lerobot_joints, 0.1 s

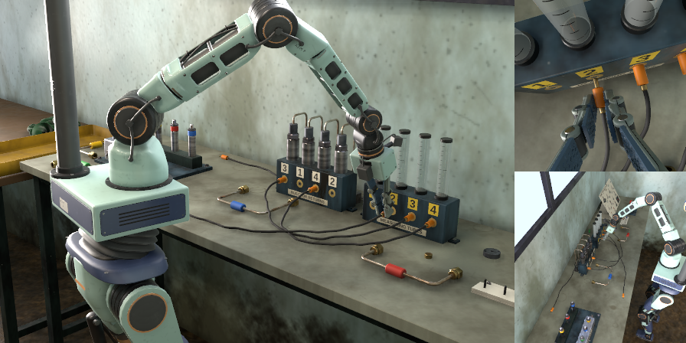R joints 38 50 25 94 -15 20 -24, 638 -166 69, 39 8 -92, 21 -98 0, 13. Torso joints 431. Base. Camera -597 -1366 700, 54 78 -30, 82 -57 1
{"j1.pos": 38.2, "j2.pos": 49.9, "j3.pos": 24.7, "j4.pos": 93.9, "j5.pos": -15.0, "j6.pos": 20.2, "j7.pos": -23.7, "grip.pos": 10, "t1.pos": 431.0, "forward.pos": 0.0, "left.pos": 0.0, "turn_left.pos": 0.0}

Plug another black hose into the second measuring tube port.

{"j1.pos": 37.0, "j2.pos": 50.8, "j3.pos": 24.3, "j4.pos": 91.7, "j5.pos": -14.9, "j6.pos": 21.3, "j7.pos": -23.2, "grip.pos": 0, "t1.pos": 431.0, "forward.pos": -0.1, "left.pos": 0.0, "turn_left.pos": 0.0}
